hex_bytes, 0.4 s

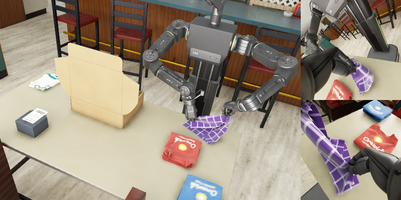R 355 953 1194, 40 84 36, -3 40 -91, 0, tips 13 34 105, 18 43 106, 3 40 105, -10 38 102, -24 40 92. L 504 855 1129, -5 99 11, 49 12 -87, 0, tips 11 -31 105, 17 -40 105, 2 -42 106, -10 -38 102, -23 -40 92. Base. Camera 1031, 5 58 82, 100 -9 0

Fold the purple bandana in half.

8076D65F270D73E80DFFF8008008008008008008008008008008008008008008007AD77D6A27A77C35C8FFF800800800800800800800800800800800800800800800800800800
